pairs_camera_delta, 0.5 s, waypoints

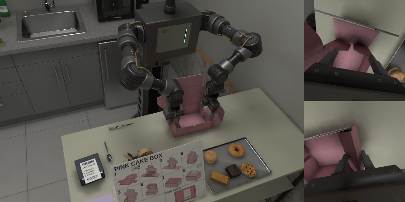R 127 119 1483, 5 61 79, -95 27 -15, 41. L 325 64 1498, -5 69 72, 34 69 -64, 92. Base. Camera 1194, 5 -70 -71

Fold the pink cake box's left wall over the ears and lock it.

R: position x=-14 y=+17 z=+15 rotation rx=+2.2 ry=-6.1 rz=+5.7 grip=-23 | L: position x=+0 y=+4 z=+6 rotation rx=+0.6 ry=+0.0 rz=+0.3 | base forward=+0 left=+0 turn_left=+0.0
